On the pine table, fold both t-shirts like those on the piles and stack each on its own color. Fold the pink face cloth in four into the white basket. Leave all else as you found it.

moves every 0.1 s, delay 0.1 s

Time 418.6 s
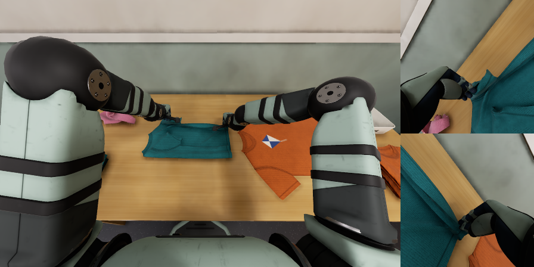C553 R538641368501599517500483599000t511535604i518540605m503541605r489538602e570546301 L464626363500599516499516401000t511447597i517464603m504466602r489462602e462527287 E500552

R500502492503500500500 L500512473504500500500
R500502492504500500500 L500513473503500500500
R500502492504500500500 L499514474503500500500e500504504
R500503492503500500500 L499514476503500500500e493505507
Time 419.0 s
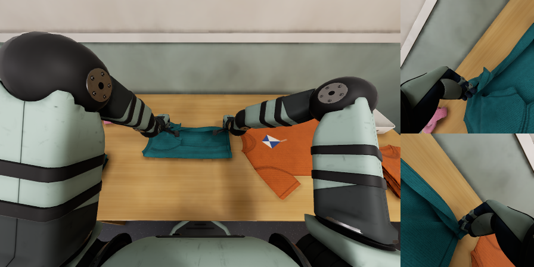C553 R538642366501598521500479598000t511535604i518539604m503541606r489538602e571546301 L464630354500598521499521402000t511447597i517465603m504466602r489462602e463527287 E500552

R499503493503500500500i496476484 L499516478502500500500e495508509
R499504493 L499518479502500500500e501512510
R500504493502500500500 L500519480502500500500
R500503493502501500500 L500518482502500500500
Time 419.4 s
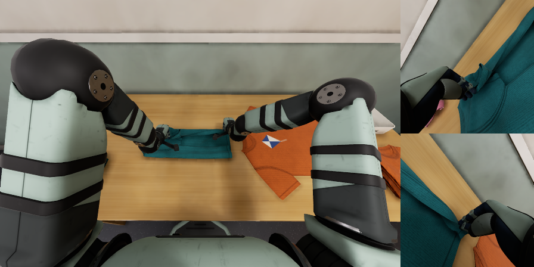C553 R538644363501597525500475597000t511535604i518539604m503541606r489538602e571547301 L463637345500597524499524403000t511447597i517465603m504466602r489462602e463530290 E500552

R500502495502501500500 L500515486502500500500
R500502496502500500500 L500511490e497511510
L500505495501500500500t502507504i500499500m500495502r500496500
hold
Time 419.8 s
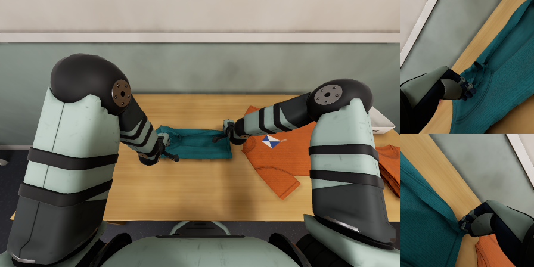C553 R538645362500596527501473596000t511535603i518538604m503541606r489538602e571548301 L463643340500596527499527404000t511448597i518464603m504466602r489461602e463535294 E500552

Lt505485490i498514492m500502498
Lt505482487i498518489m500503498
Lt503488493i499513492m500500499
Lt501496499i500508494m499497501
